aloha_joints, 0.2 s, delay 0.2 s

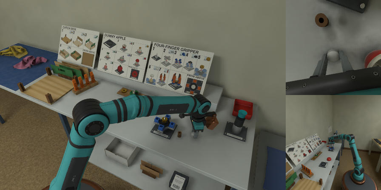R joints -34 21 88 0 70 24, 720 437 15, 0 0 -100, -17 98 0, 33. Base. Camera 563 -353 891, -13 78 -61, 99 15 -3
[-0.587, 0.363, 1.541, -0.005, 1.230, 0.415, 0.30, 0.000, 0.000, 0.000]

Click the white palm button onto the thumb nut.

[-0.587, 0.360, 1.533, -0.005, 1.241, 0.414, 0.00, 0.000, 0.000, 0.000]
